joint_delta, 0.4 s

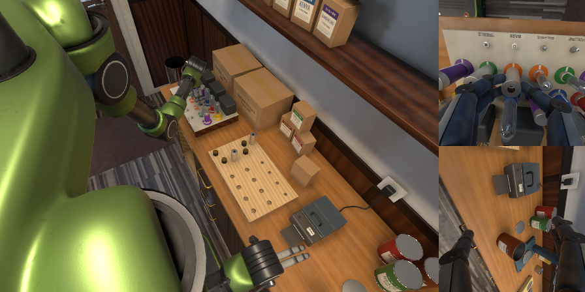R joints 6 -29 141 0 -109 0, 362 -247 207, 68 -7 -73, 73 -8 68, 126, tips 0 -75 146, 12 74 147, -12 74 147. L joints 44 19 82 -25 -74 -134, 443 628 128, 1 -6 -100, 3 100 -6, 20, tips 0 20 144, 12 -18 145, -12 -17 145. Torso joints 781. Base. Camera 143 -291 996, 25 53 -81, 90 -44 -2

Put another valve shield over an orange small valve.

R498501499500499502500i500500500m500500500 L500499478497521510485t500472487i500525488m500522490 B500500500
